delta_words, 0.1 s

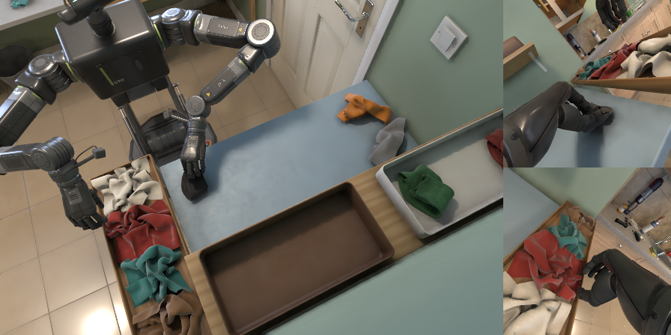R -465 881 240, 2 100 -3, 32 -4 -95, 30, tips 15 24 124, 21 69 125, 4 69 125, -12 70 122, -28 72 110. L -236 981 406, -6 88 -47, 10 47 87, 2, tips 15 -37 125, 20 -54 127, 5 -54 126, -12 -47 122, -27 -49 110. Base. Camera 1043, -3 92 40, 100 3 0

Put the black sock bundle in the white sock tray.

R right 0t500500500i500500500m500500500r500500500l500500500 L right 6 up 21 near 4 ccw 2 close 2t503468485i500522491m500510495r500500500l500500500
